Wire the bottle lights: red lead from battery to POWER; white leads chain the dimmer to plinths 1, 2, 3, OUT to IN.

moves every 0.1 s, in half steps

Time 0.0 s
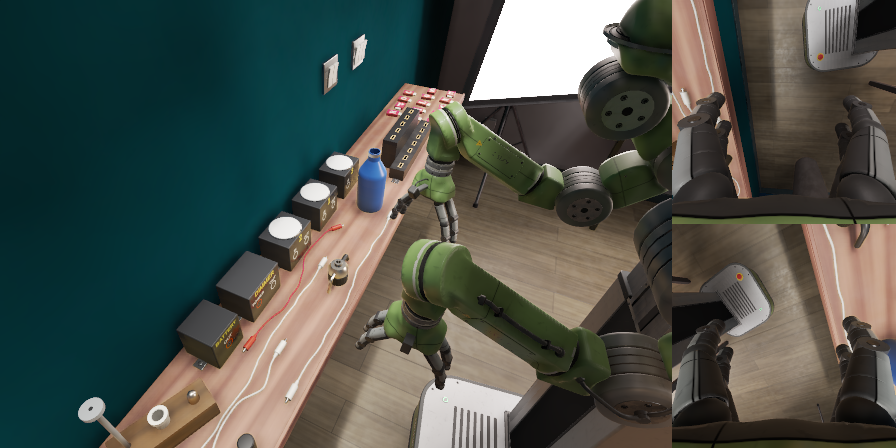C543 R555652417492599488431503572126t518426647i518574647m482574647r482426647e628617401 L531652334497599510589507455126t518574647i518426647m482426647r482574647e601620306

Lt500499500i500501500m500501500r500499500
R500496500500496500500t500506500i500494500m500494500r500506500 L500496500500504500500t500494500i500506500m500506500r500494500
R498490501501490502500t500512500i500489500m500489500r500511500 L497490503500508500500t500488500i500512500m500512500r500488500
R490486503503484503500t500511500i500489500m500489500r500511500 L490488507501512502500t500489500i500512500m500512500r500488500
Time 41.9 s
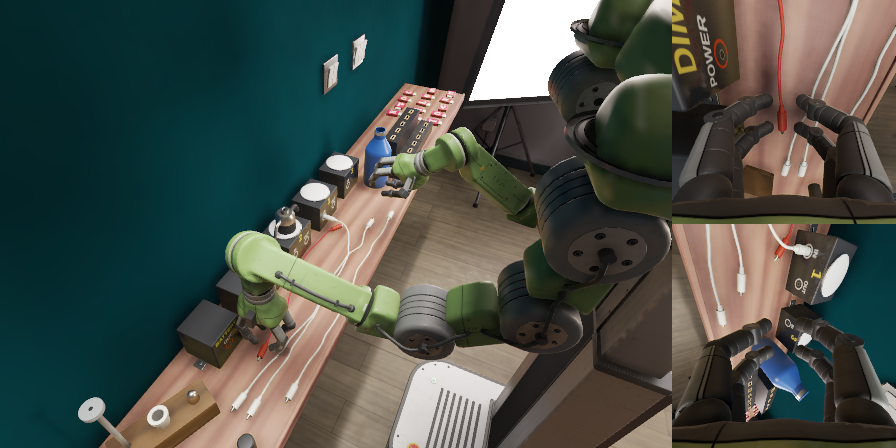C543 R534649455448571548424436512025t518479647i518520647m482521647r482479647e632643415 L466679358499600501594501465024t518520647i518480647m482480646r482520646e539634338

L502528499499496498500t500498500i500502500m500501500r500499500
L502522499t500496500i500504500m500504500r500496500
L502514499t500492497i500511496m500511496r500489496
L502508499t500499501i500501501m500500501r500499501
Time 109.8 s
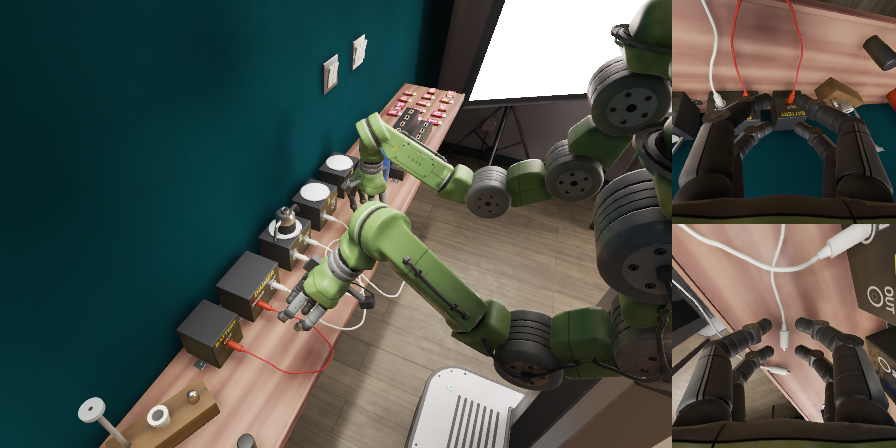C543 R525674454500600500439500580025t518479647i518520647m482521647r482479647e593634426 L483648352442581499474480405026t519521646i518479647m482479646r482520647e578635326

L508474452501496530500
L507484468500496524500
L505492482500496518500
L503498492501498511500
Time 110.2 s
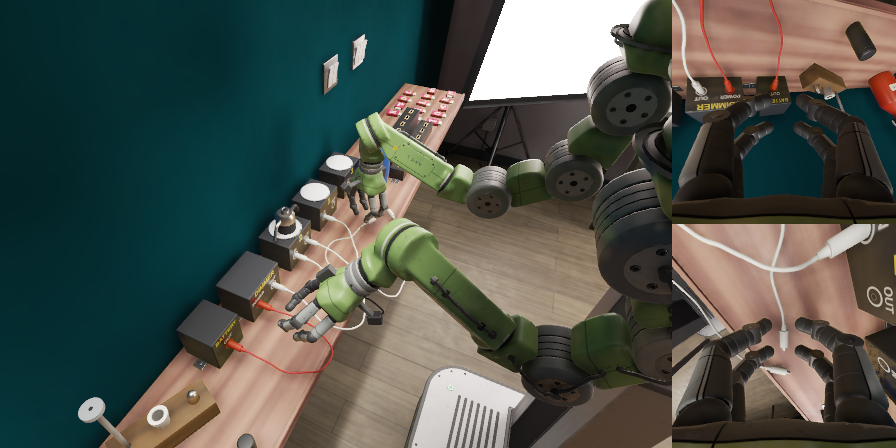C543 R525674454500600500439500580025t518479647i518520647m482521647r482479647e593634426 L483645346430571498480477405026t519521646i518479647m482479646r482520647e589638321

hold
hold
L503498501
R502500499
R501508497
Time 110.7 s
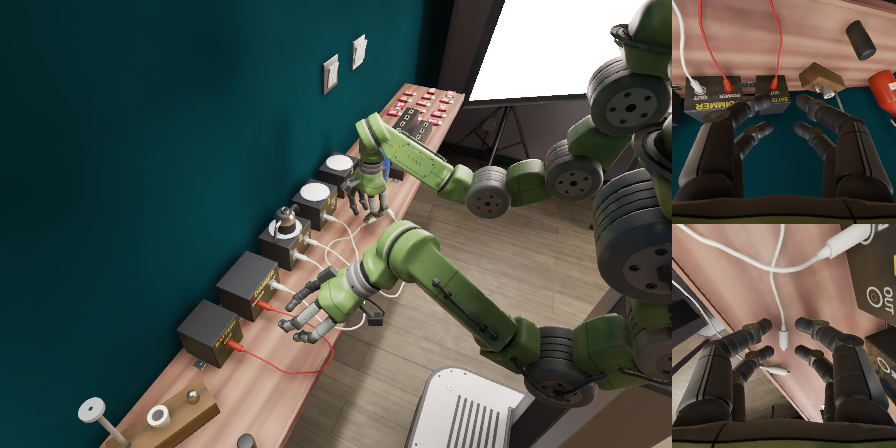C543 R525674454500600500439500580025t518479647i518520647m482521647r482479647e593634426 L483645346429570498480477405026t519521646i518479647m482479646r482520647e590639321

R501516497500502500500
R502526499
R500530500500502500500t500502500i500498500m500498500r500502500
R500530500t500504498i500494498m500494498r500506498
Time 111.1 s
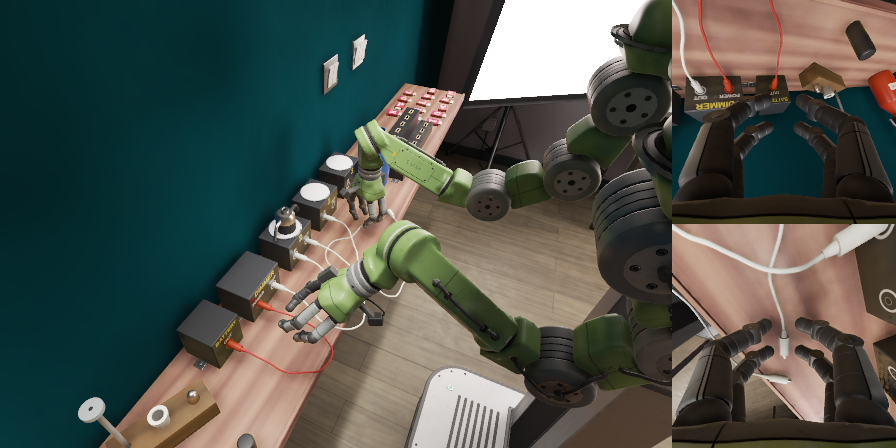C543 R525679454500600500440500580024t518480647i518520647m482520647r482480647e593636426 L483645346429570498480477405026t519521646i518479647m482479646r482520647e590639321

R502526499t500503500i500497500m500498500r500503500
R502520499t500502499i500497499m500498499r500502499
R502514499501500502500t500509497i500487495m500487495r500513495
Rt500519492i500474488m500474488r500526488
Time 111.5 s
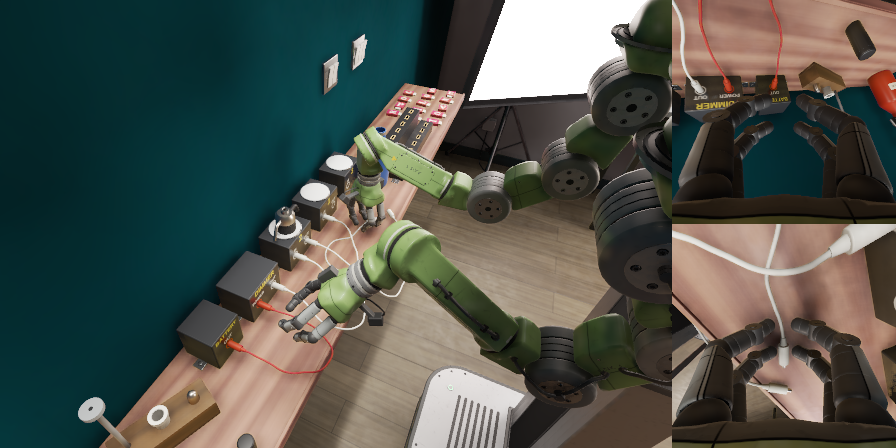C543 R524683454500600500441500580014t518484645i518514645m482515645r482485645e594637425 L484645346429570498480477405026t519521646i518479647m482479646r482520647e590639321

Rt500525488i500467481m500466481r500534481 L500500500
R503506501t500519490i500474484m500467481r500533481
Rt500519490i500474484
hold
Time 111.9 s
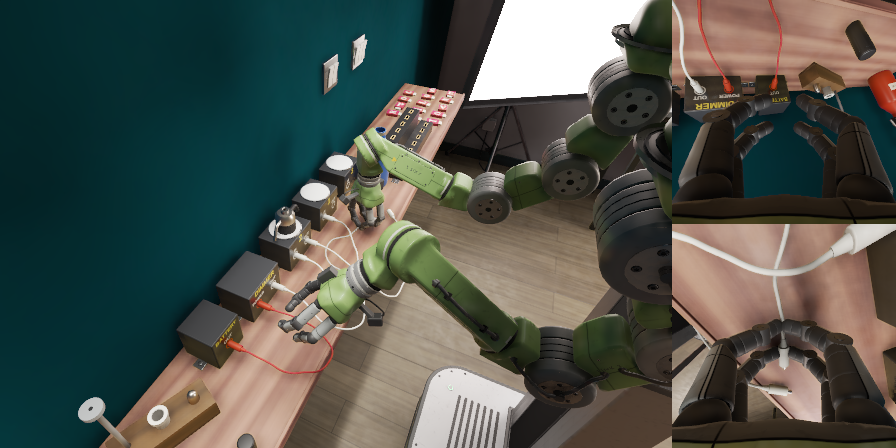C543 R524684454500600500441500580000t518492643i518505642m482511643r482488644e594638425 L483645345429570498480477405026t519521646i518479647m482479646r482520647e590639321

Rm500468481
Rt500519489i500473483r500534481
hold
R504498500500496500500
R504486498500486500500
R504470498500474500500t500520489m500467481r500534480
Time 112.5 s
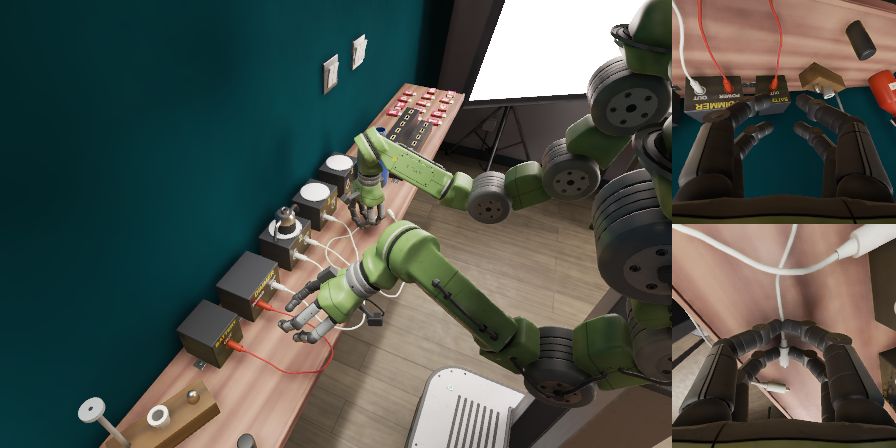C543 R524682454500600500435500576000t518492643i518505642m482511644r482489644e594637425 L483645346429570498480477405026t519521646i518479647m482479646r482520647e590639321

R503456496500464500500m500466480
R504454494500456500500r500534479
R504456494500450500500i500472482m500466479
R504464494500448500500t500520488r500535479
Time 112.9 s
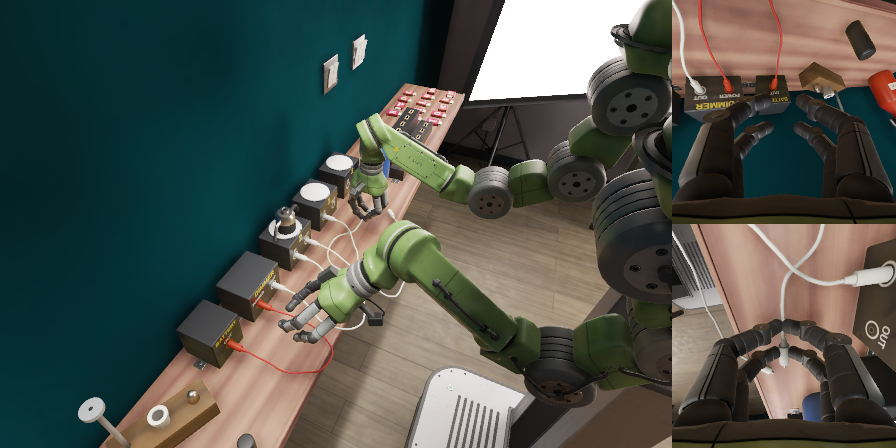C543 R525673453500600501413499550000t518492644i518505643m482511645r482489645e594634425 L484645346429570498480477405026t519521646i518479647m482479646r482520647e590639321

R503472496499446498500
R503480496499444498500
R503484496500446500500t500521488
R505490496500446500500r500535478
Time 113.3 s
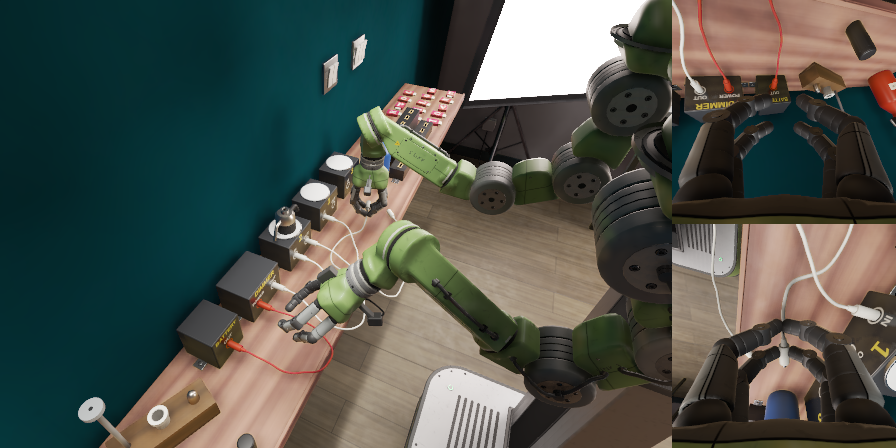C543 R525669452500600501401500511000t518492644i518505643m482511645r482489645e594630425 L483645346429570498480477405026t519521646i518479647m482479646r482520647e590639321

R505492497500446500500
R508496498500446500500
R508500498500446500500m500465479
R506506499500446500500
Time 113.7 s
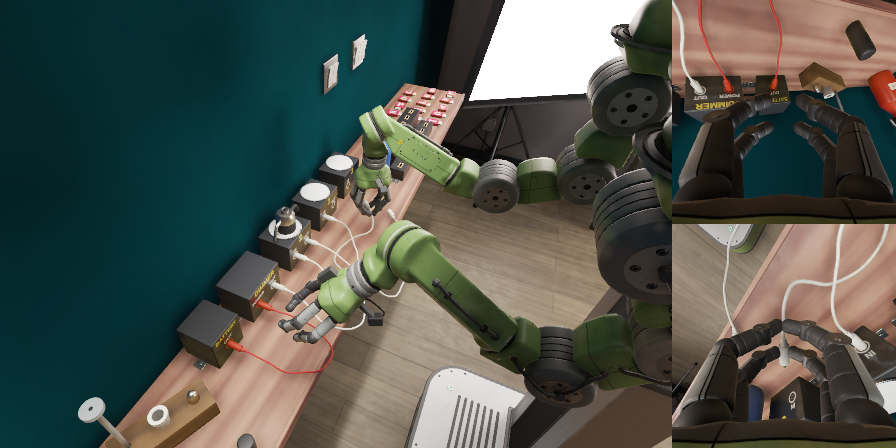C543 R526668451500600500404500471000t518492644i518505643m482511645r482489645e595628424 L483645346429570498480477405026t519521646i518479647m482479646r482520647e590639321

R504508500500446500500
R505510502500444500500m500465478
R504512503500444500500
R502514504500448500500
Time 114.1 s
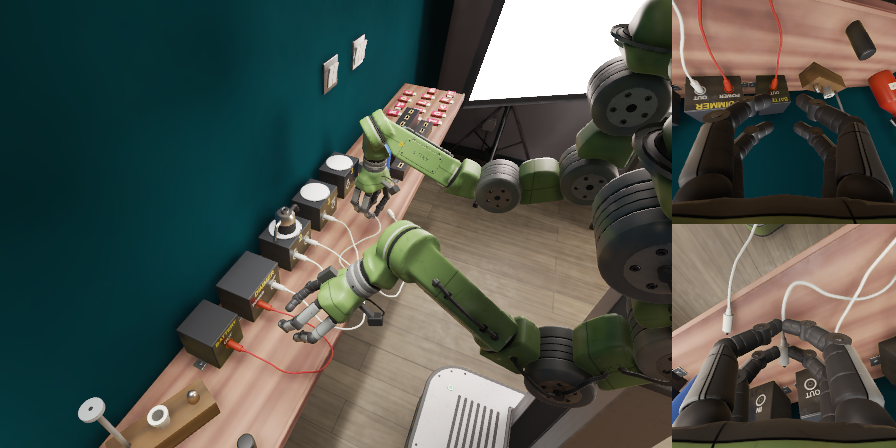C543 R527671452500600500425500434000t518492644i518505643m482511645r482489645e596628424 L483645346429570498480477405026t519521646i518479647m482479646r482520647e590639321

R499516507500452500500
R495514509500456500500
R493512508500462500500
R493512508500470500500
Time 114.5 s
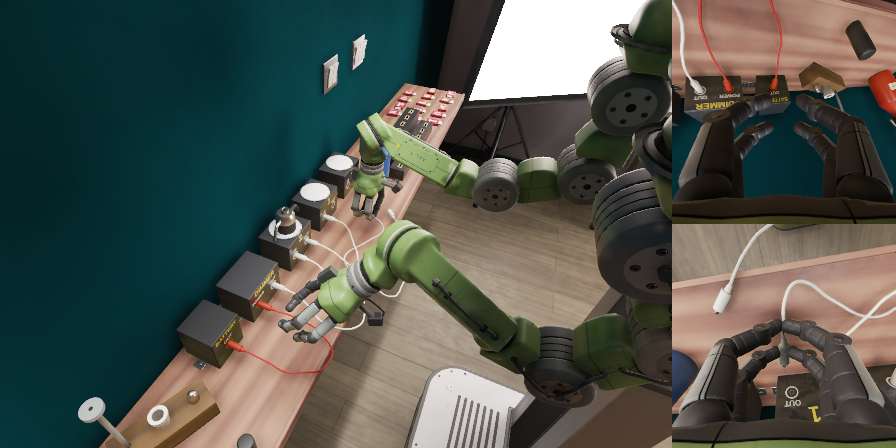C543 R525675454500600500448500414000t518492644i518505643m482511645r482489645e595628425 L483645346429570498480477405026t519521646i518479647m482479646r482520647e590639321

R491508509500478500500
R494504505500486500500
R498502501501494502500
hold
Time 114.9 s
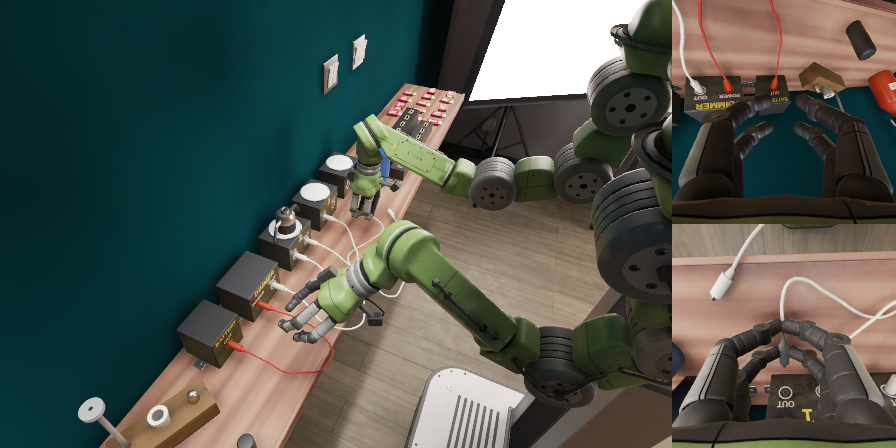C543 R524676455500600500456500410000t518492644i518504643m482511645r482489645e594628426 L483645346429570498480477405026t519521646i518479647m482479646r482520647e590639321

Ri500472482r500536478
R502498499500500500500t500522487
hold
hold
hold
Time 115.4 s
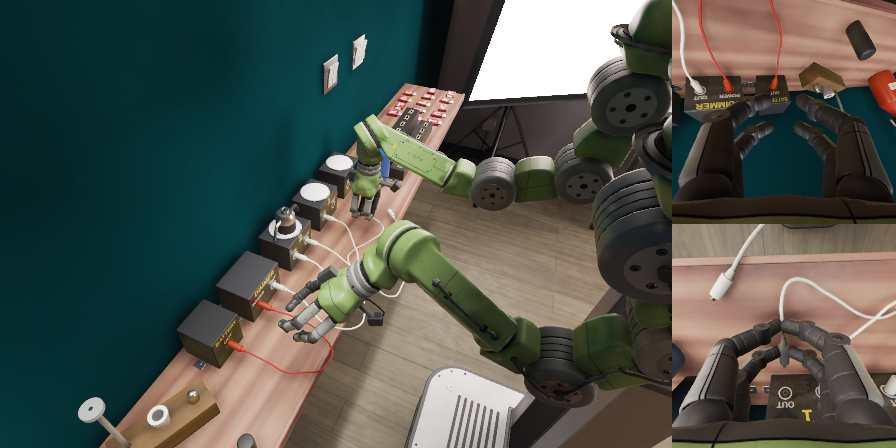C543 R524676455500600500456500410000t518492645i518504643m482511645r482489645e594628426 L483645346429570498480477405026t519521646i518479647m482479646r482520647e590639321

hold
R495496503501500502500
R486496509502498504500
R476496514
R467498515501498502500
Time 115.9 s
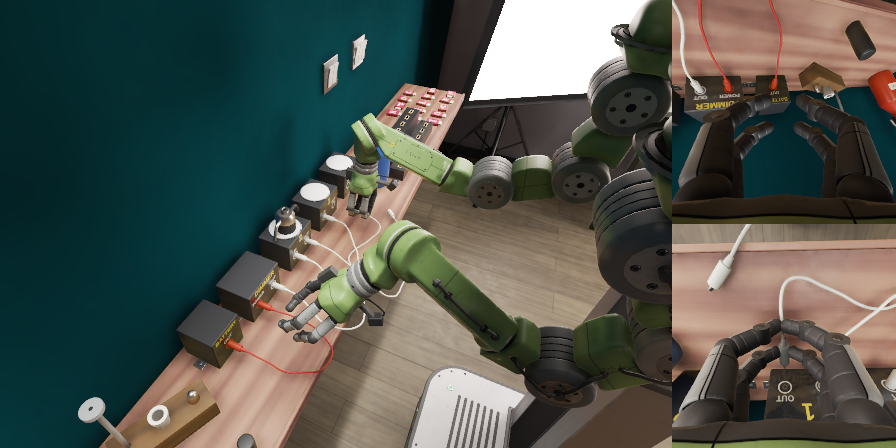C543 R521675457499600501457500410000t518492645i518504643m482511645r482489645e591627427 L484645346429570498480477405026t519521646i518479647m482479646r482520647e590639321

R464496517502500504500
R467496515
R477496513501500502500
R484498508
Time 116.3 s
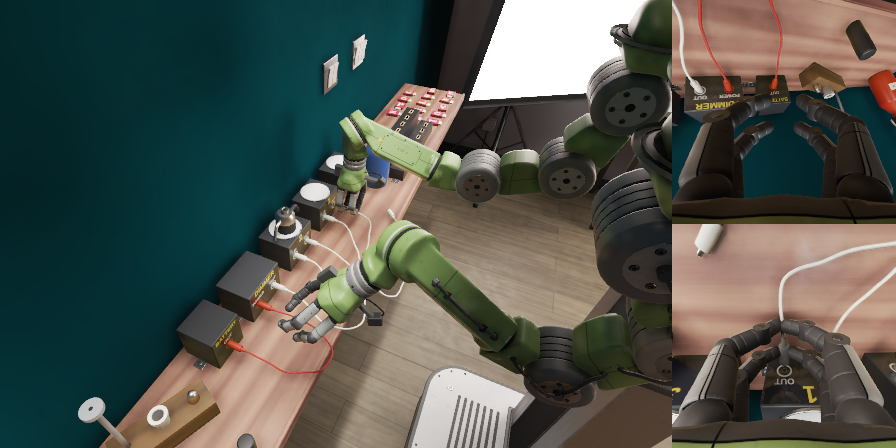C543 R513675460498600501457500410000t518492645i518504643m482511645r482489645e585624429 L483645346429570498480477405026t519521646i518479647m482479646r482520647e590639321

R484498508
R484498508
hold
R488496508
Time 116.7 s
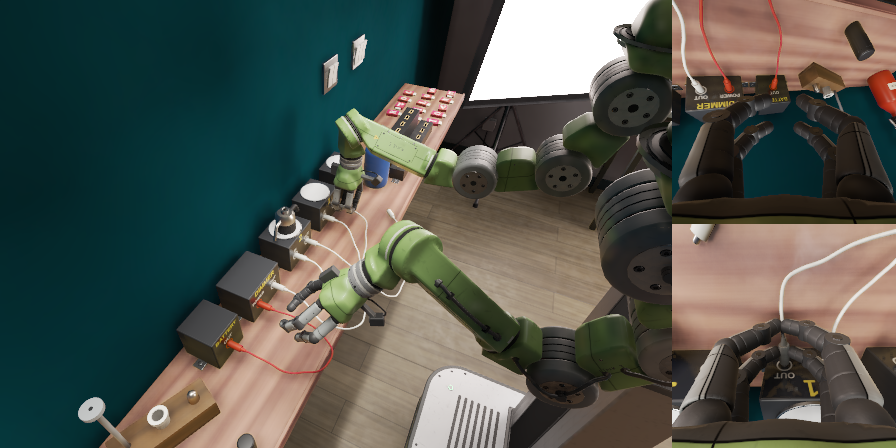C543 R511675461498600501457500410000t518492645i518504643m482511645r482489645e583623431 L484645345429570498480477405026t519521646i518479647m482479646r482520647e590639321

Ri500472481
hold
hold
R489496505
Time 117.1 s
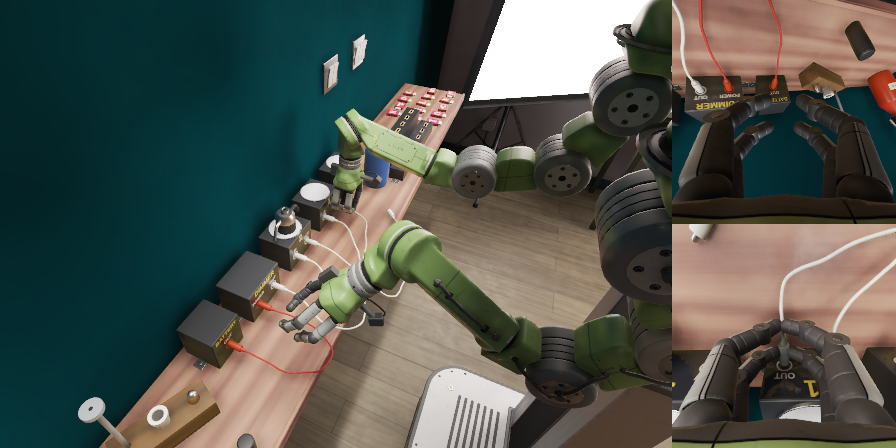C543 R511675461498600501457500410000t518492645i518504643m482511645r482489645e583623431 L484645345429570498480477405026t519521646i518479647m482479646r482520647e590639321

R484496508
R480494509
R482496509
hold
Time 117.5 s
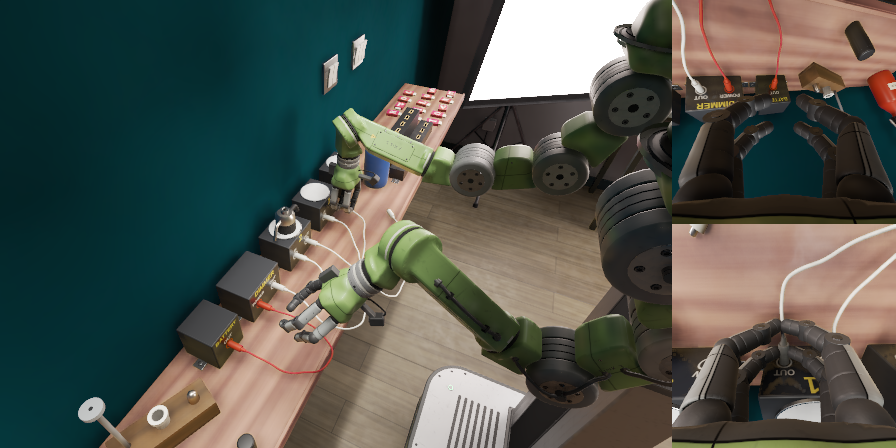C543 R510675462498600501457500410000t518492645i518504643m482511645r482488645e581622431 L484645345429570498480477405026t519521646i518479647m482479646r482520647e590639321

hold
R486496509m500465478
hold
R488496508
R495496503
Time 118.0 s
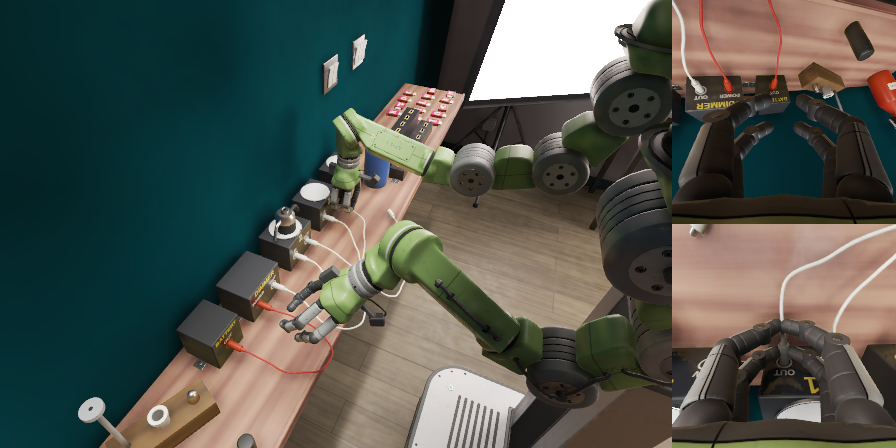C543 R510675462498600501457500410000t518492645i518504643m482511645r482488645e581622432 L484645345429570498480477405026t519521646i518479647m482479646r482520647e590639321

R502498499
R505498497
R507500497
R507500497
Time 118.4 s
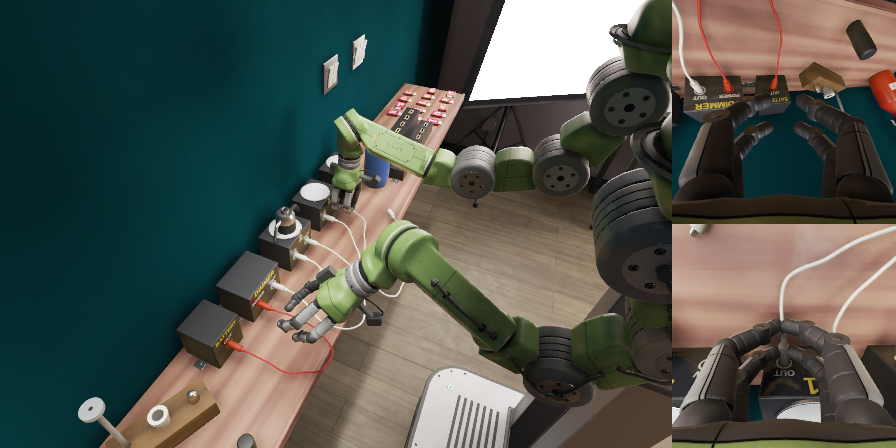C543 R510675461497600501457500410000t518492645i518504643m482511645r482488645e583623431 L483645346429571498480477405026t519521646i518479647m482479646r482520647e590639321

hold
hold
hold
R504498498i500473482
R502498499t500515492i500481489m500474486r500527486
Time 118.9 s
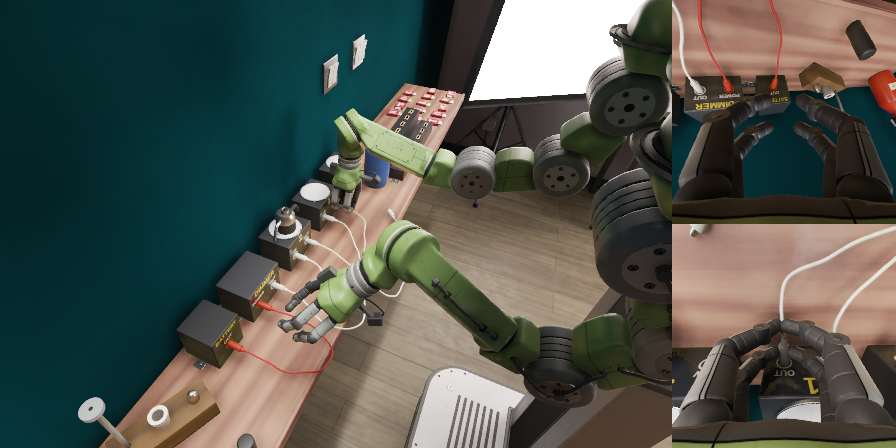C543 R510675461497600501457500410000t518492645i518504643m482511645r482488645e583623431 L483645346429570498480477405026t519521646i518479647m482479646r482520647e590639321

R500498500t500500498i500501499m500493496r500508496
Rt500489502i500515504m500508501r500493501
R502498499t500487502i500518504m500510501r500491501
R502496499i500517504m500510501r500490501
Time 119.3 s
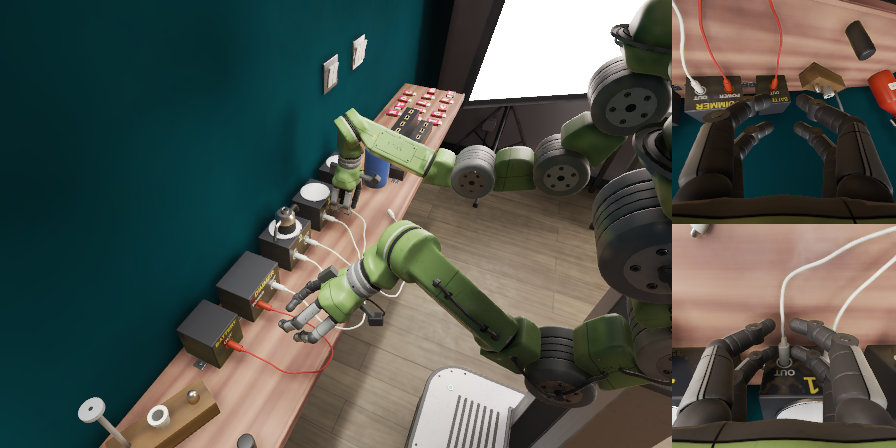C543 R510675461497600501457500410019t518481646i518517646m482518646r482482646e583623431 L484645346429570498480477405026t519521646i518479647m482479646r482520647e590639321

R502490499t500496501i500507501m500506501r500494501
R504482498m500502500r500498500
R508470498500506500500m500499500r500501500
R514458498500514500500
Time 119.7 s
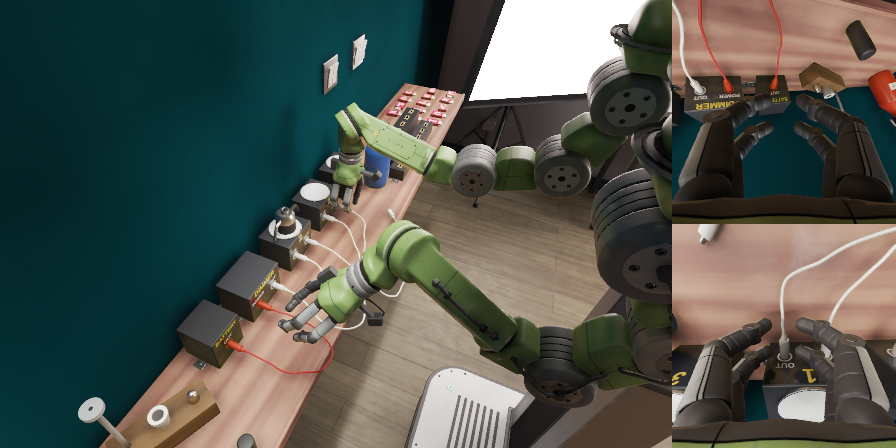C543 R511670461497600501454500411025t518480647i518521646m482521646r482479647e583622431 L483645346429570498480477405026t519521646i518479647m482479646r482520647e590639321

R536450496499526498500
R563452497497538499500
R590470497497548499500
R607490498496554497500e579512480 Le498502501
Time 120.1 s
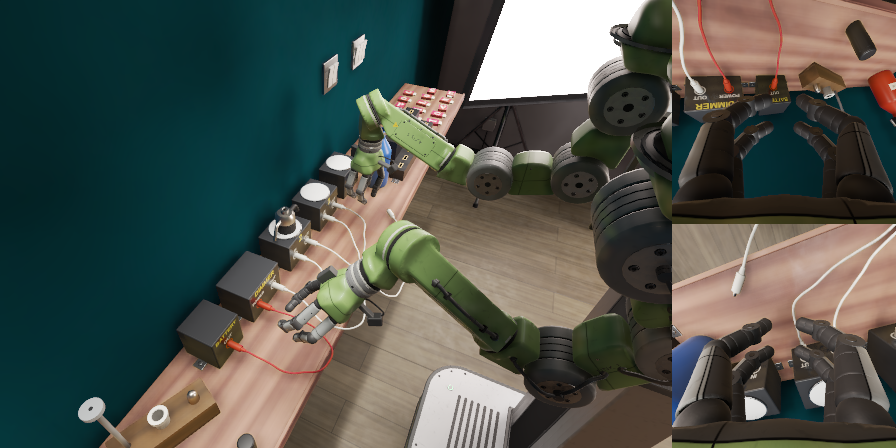C543 R526662461497600501430499429025t518480647i518521646m482520646r482480646e592623429 L483645346429570498480477405026t519521646i518479647m482479646r482520647e590639321

R609506497498554496500
R598518498498550496500
R574536498498542496500
R550546498498534496500
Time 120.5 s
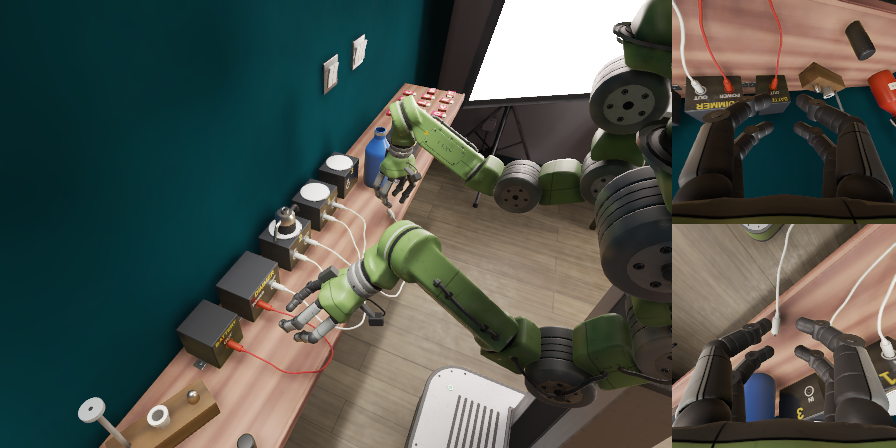C543 R544667460498600500410499456025t518480647i518521646m482520646r482480646e607628424 L484645346429570498480477405026t519521646i518479647m482479646r482520647e590639321

R529548500498524496500
R513540500499516498500
R506522499
R504506498
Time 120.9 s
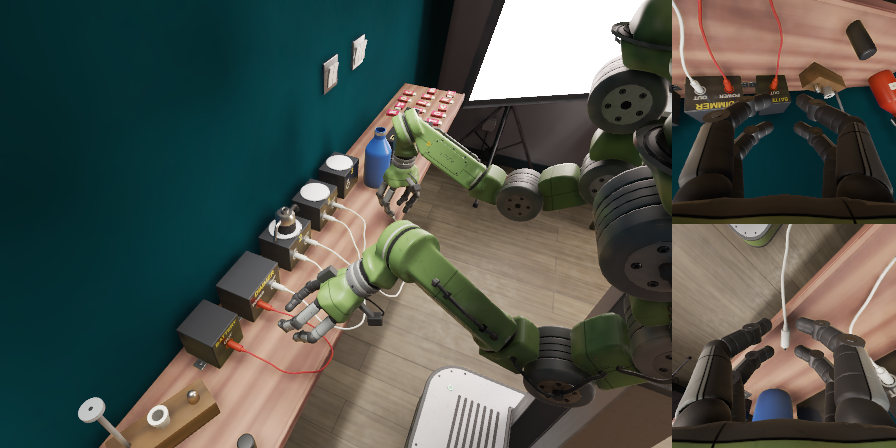C543 R547674460499600500406499466025t518480647i518521646m482520646r482480646e611633422 L483645346429570498480477405026t519521646i518479647m482479646r482520647e590639321

hold
hold
R501508497500504500500t500502499i500498500m500498500r500502500
R499518498500508500500t500504499i500495499m500496499r500505499
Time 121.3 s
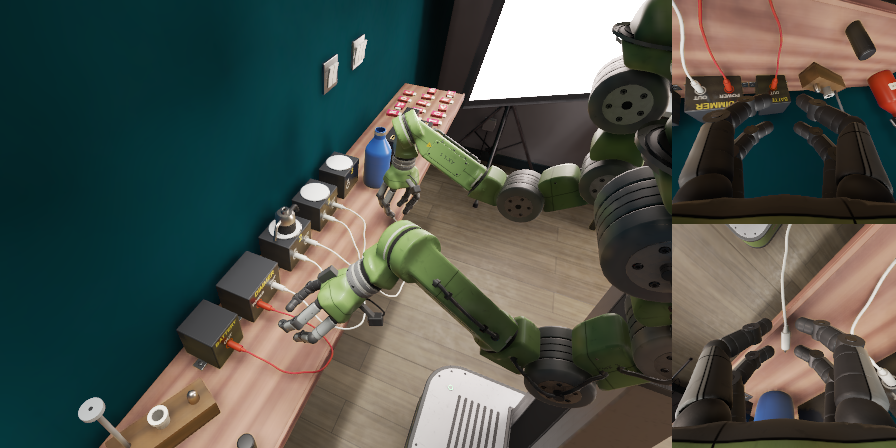C543 R547676460500600500405500467024t518480646i518520646m482519646r482480646e611634422 L483645346429570498480477405026t519521646i518479647m482479646r482520647e590639321

R499524498500508500500t500502500i500498500m500499500r500502500
R499526498t500503499i500495499m500496499r500505499
R501522497502502499500t500499501i500501501m500501501r500499501
R501516497
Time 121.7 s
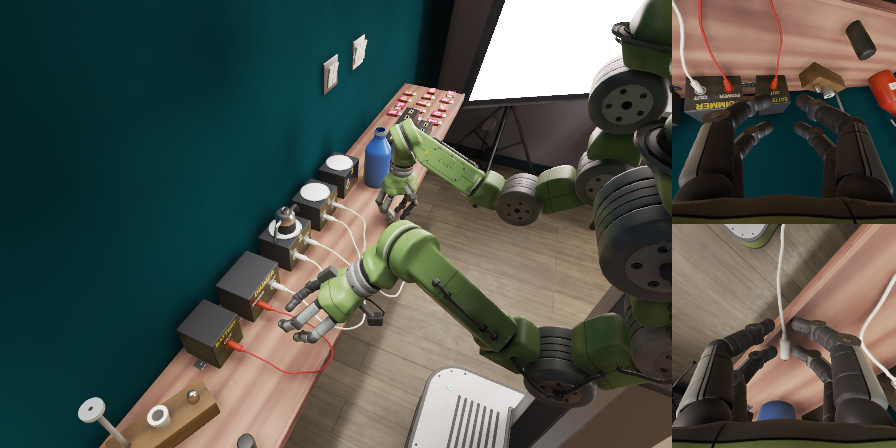C543 R546681460500600500404500470019t518482646i518517646m482517646r482483646e611636422 L483645346429570498480477405026t519521646i518479647m482479646r482520647e590639321

R494510496
R487504495i500501500
R484500494r500499500
R484502494m500499500
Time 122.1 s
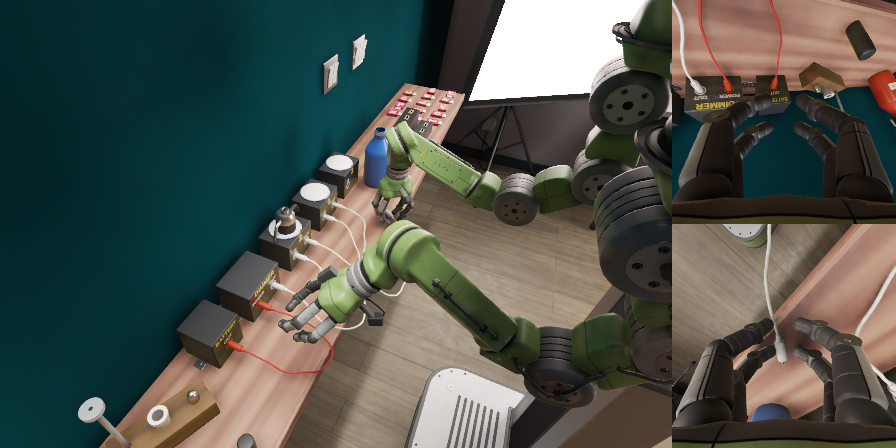C543 R543682459500600500404501470021t518481647i518519647m482518647r482482647e609636422 L483645346429570498480477405026t519521646i518479647m482479646r482520647e590639321

R486508493i500499500
R488510494t500504500i500497500m500497500r500503500
R494514496t500507498i500495498m500495498r500506498
R496518497t500515495i500486494m500486494r500516494
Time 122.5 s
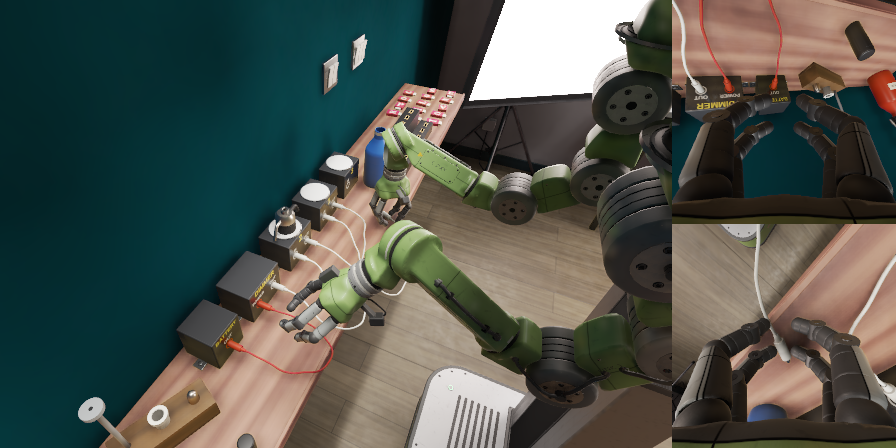C543 R542682459501600501404501470021t518478647i518515646m482515646r482485646e607636423 L484645346429570498480477405026t519521646i518479647m482479646r482520647e590639321

Rt500524490i500476488m500476488r500526487
R496516497t500532485i500468481m500468481r500533480
Ri500476485m500469481r500532480
Ri500489494r500530481
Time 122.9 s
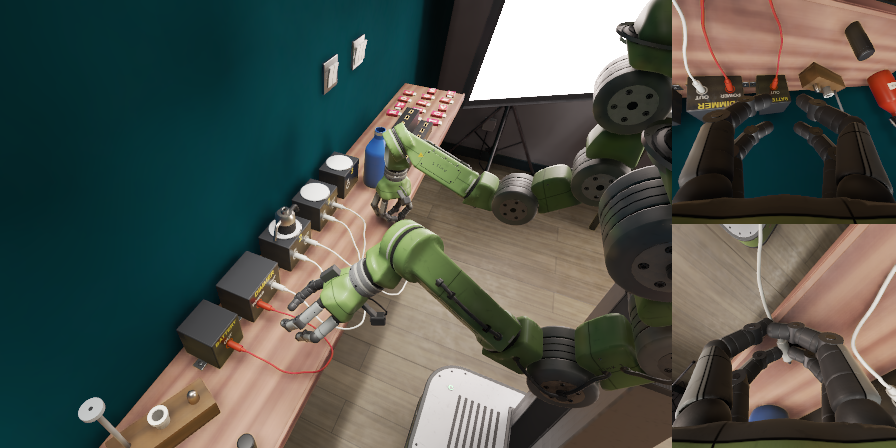C543 R543683459501600501405501470000t519482646i518491634m482511644r482490644e607636423 L484645346429570498480477405026t519521646i518479647m482479646r482520647e590639321

Ri500494498m500469482
hold
hold
Rt499529486i500494496r500530481
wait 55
R489498501
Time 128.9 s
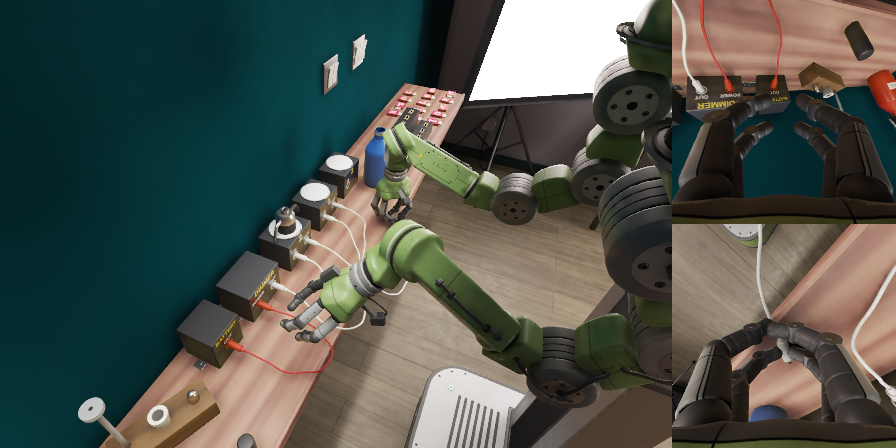C543 R543683459501600501405501470000t519482646i518491634m482511644r482490644e607636423 L484644346429570498480477405026t519521646i518479647m482479646r482520647e590639321

R488484512
R484474541t499529486i500492495m500469481
R480466569m500469481r500531481
R479474585
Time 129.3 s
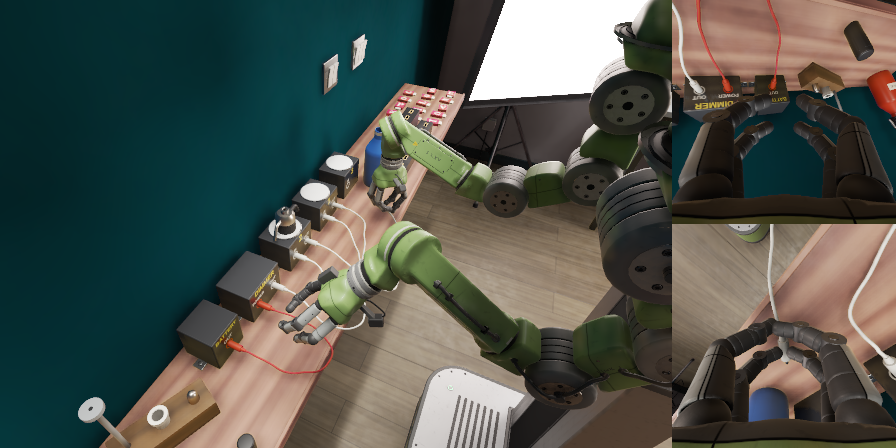C543 R540678468501600500405501470000t519487645i518496637m482510644r482491644e604634427 L483645345429570498481478405026t519521646i518479647m482479646r482520647e589639321

R493506570t500526486i500486492m500468481r500532481
R498516547t500525486i500484491r500532480
R503518525501500502500i500485492r500531481
R503512507t500518491i500492497m500476487r500523487
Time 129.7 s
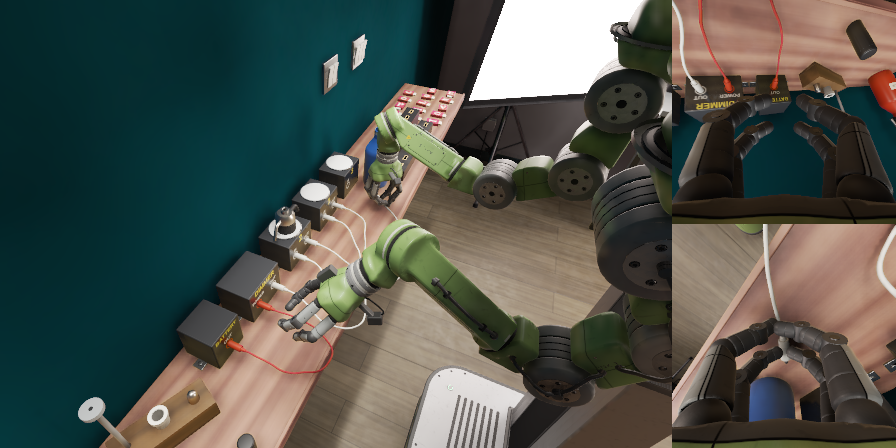C543 R539682477500600499404500470000t519488645i518497637m482510644r482491644e600633432 L483645346429570498480477405026t519521646i518479647m482479646r482520647e590639321

Rt500505497i500508505m500494497r500506497
Rt500495501i500520509m500507502r500492502
Rt499494501i500521509m500509503r500490503
Rm500510503r500489503
